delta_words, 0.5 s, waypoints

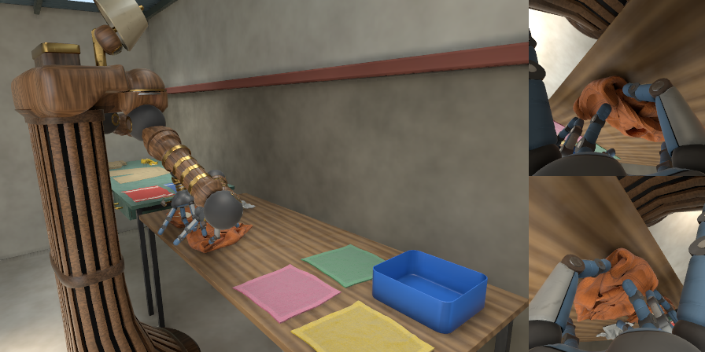R -263 573 1416, -21 94 27, -57 -34 75, 36, tips 0 -28 179, 146 0 157, 0 28 179, -146 0 158. L -361 580 1547, 21 94 -27, -57 34 75, 36, tips 0 28 179, 147 0 157, 0 -28 179, -146 0 157. Base. Camera 649, -1 22 98, 100 4 0

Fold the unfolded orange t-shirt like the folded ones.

R right 4 up 22 near 3 tipaway 0 open 1t500500500i500500500m500500500r500500500 L left 4 up 27 away 6 tipaway 0 open 1t500500500i500500500m500500500r500500500
